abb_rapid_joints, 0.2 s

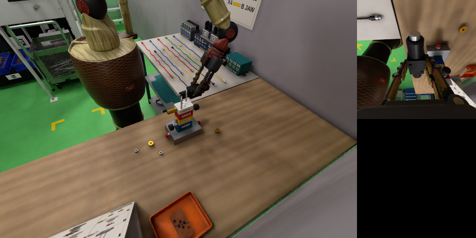R joints -31 28 41 73 -22 62 152, 526 198 154, -13 -47 -87, 96 -28 0, 45. Torso joints 330. Base. Camera 937 -314 650, -48 46 -74, 69 72 0
MoveAbsJ [-31.4,28.1,41.0,72.7,-21.7,61.9,152.1], vmax, fine, tool0;
g_MoveTo 45.2;
Set_torso [330.3];
Set_base [0.0,0.0,0.0];

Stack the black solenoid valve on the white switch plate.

MoveAbsJ [-29.5,22.9,39.3,75.3,-22.1,66.0,149.2], vmax, fine, tool0;
g_MoveTo 34.4;
